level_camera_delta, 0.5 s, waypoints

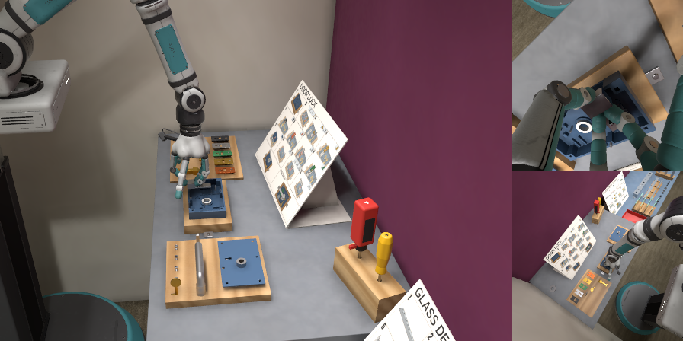R -171 821 1314, -2 100 -9, 99 3 12, 17, tips 0 -18 146, 112 -37 129, 8 14 146, -8 14 145, -112 -36 129. Base. Camera 1713, 1 51 86, 100 -2 0

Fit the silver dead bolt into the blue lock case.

R500509497511500501485t500526483i500500500m494479487r507480487l501501500 B500500500
